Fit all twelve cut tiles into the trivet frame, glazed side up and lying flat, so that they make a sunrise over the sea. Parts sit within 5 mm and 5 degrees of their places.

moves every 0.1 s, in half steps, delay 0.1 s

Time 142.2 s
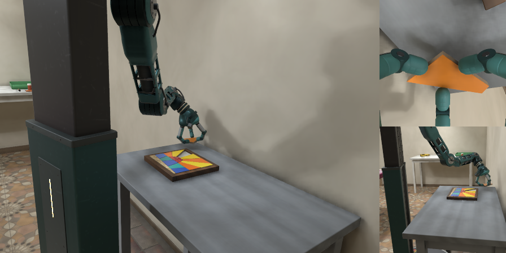C515 R507598565524594523410512541040t500473636i525514637m475515637e468546494

R491462473519442479500
R489462461511440481500
R489468445499442485500
R490478436485444487500
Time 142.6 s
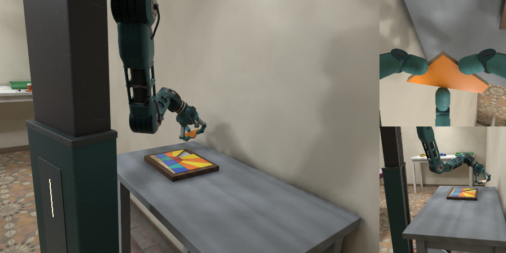C515 R505590561523586545403524505040t500473636i525514637m475515637e464555471

R489492434473446491500
R490504436463450494500
R490514440459452498500
R490522445457452499500
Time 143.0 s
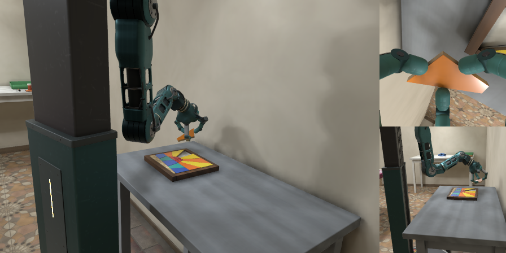C515 R503588547513592537411527464040t500473636i525514637m475515637e463557458

R491534446456450502500t500502500i495498498
R493542450458450505500i495499498
R496540460467456505500i495499497m506498496
R496532473478468504500t500502499i495499498m506498497
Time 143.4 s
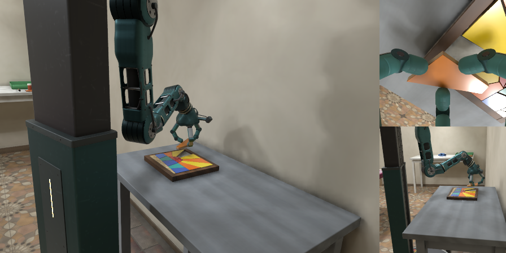C515 R501595535503599511430510430040t500473636i525514637m475515637e464557457

R497518486487482502500i495499498m506498497
R500506496i495499498m506498497
Ri494499498m506498497
Ri494499498m506498497
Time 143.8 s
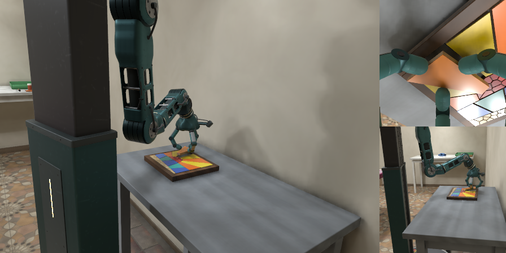C515 R500599531500600500442500419040t500473637i525514636m475515637e464557458

Ri494499498m506498497
R501504502503502501500i494499498m506498497
R501508502504504503500i494499498m506498497
R500510500i494499497m506498497
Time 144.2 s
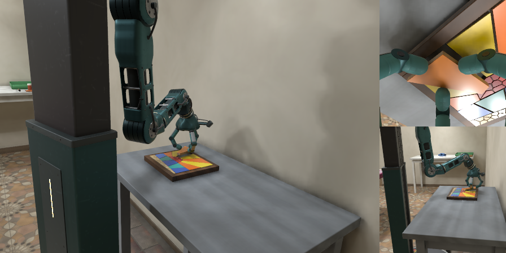C515 R500599531500600501441501419040t500473637i524514637m475515637e464557458

R500508500i494499497m506498497
R500510500i494499497m506498497
R500512500i494499497m506498497
Ri494499497m506498497
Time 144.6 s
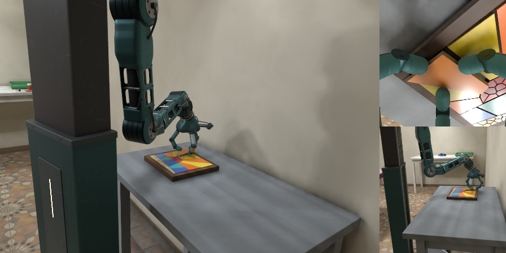C515 R500602531499600502440501420040t500473637i524514637m475515637e464557457

Rt500501499i494499497m506498497
Ri494499497m507498497
Ri494499498m507498497
Ri494499498m507498497
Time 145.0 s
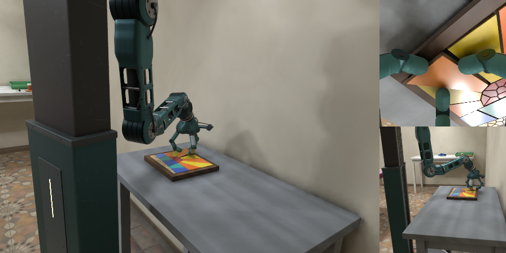C515 R500603531499600502440501420040t500473636i524514637m475515637e464557457

R501500497500504500500i494499498m507498497
R500500496500506500500i494499498m507498497
Ri494499497m507498497
R500500500500502500500i494499497m507498497
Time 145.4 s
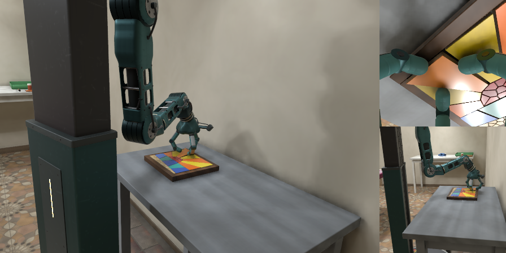C515 R500603531499600502438501422040t500473636i524514637m475515637e464557457

R500500500i494499497m507498497
Rt500501500i495499497m507498497
Ri496500498m505498498
Rt500501500i499500499m502499499
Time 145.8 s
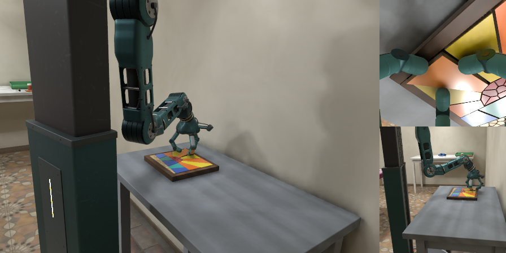C515 R500603531499600502437501422040t500473636i524514636m475515637e464557457

Rt500499500i501500500m499500500
Rt500498500i501501500m499501500
Rt500497500i502501500m498501500
Rt500496500i503502500m498501500
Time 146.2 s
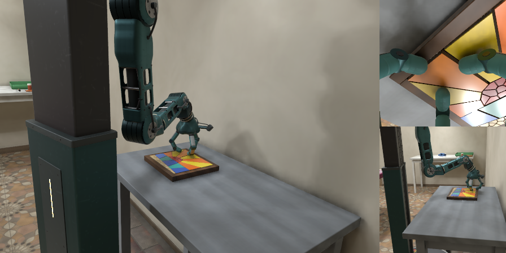C515 R500603531499600502437501422042t500472636i525514636m474515637e464557457

hold
hold
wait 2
R500496500
R498490501502500499500
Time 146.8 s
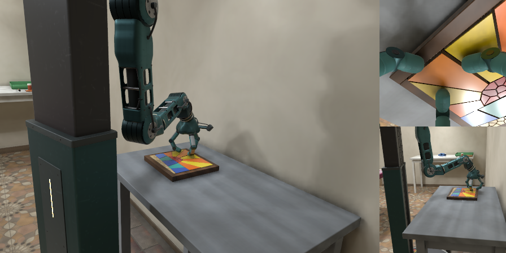C515 R500603531499600502437501422047t500468636i528516636m472516637e464557457

R489478510513502494500
R476466519528504488500
R462452528544502485500
R452444533553500485500
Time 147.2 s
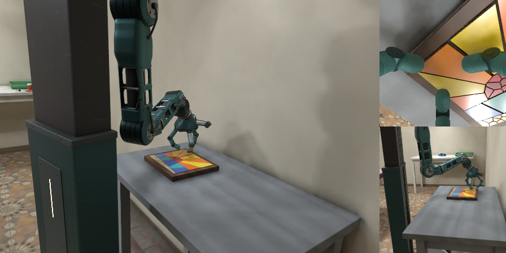C515 R498598533503599511437511423047t500468636i528516636m472516637e462557453

R445442538556496488500
R441444543557494494500
R434448546553488498500
R426450550546484502500
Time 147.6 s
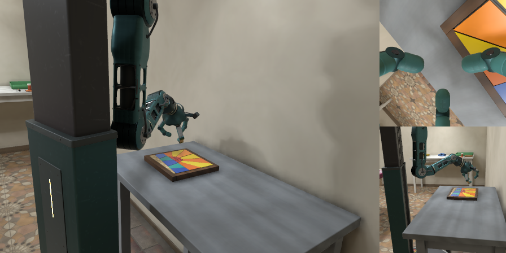C515 R488586542511587548440544433047t500468636i528516636m472516637e459556439

R419456553535484507500
R414462556525488510500
R409468559514494515500
R409474556504500518500
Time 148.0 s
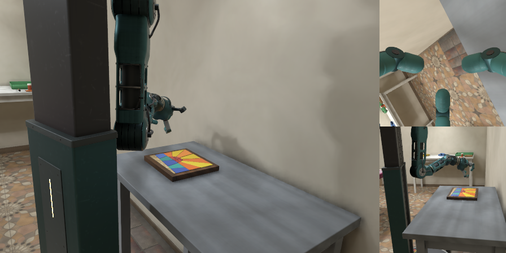C515 R471576553503572570445559441047t500468636i528516636m472516637e461556438

R424480544500504518500
R444484532498506514500
R470492517
hold
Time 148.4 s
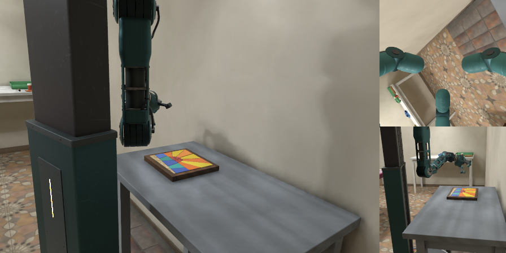C515 R455572563496570571437553444047t500468636i528516636m472516637e461557450

hold
hold
hold
hold
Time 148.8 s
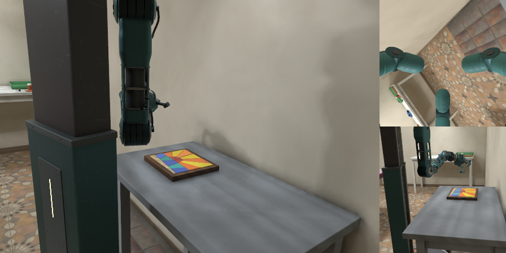C515 R454571563495570571436553444047t500468636i528516636m472516637e461557451

Rt500498502i502501502m498501502
Rt500487510i511506510m489507510
Rt500468516i528516516m472516516
Rt500456514i537521514m463521514
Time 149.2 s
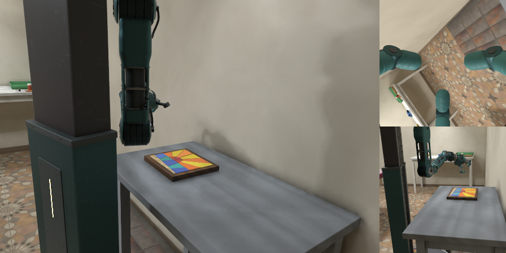C515 R454571563495570571436553444062t500461643i534520643m466520643e461557451

Ri533519506m467519505
Rt500477500i520512500m479512500
hold
Rm497502499
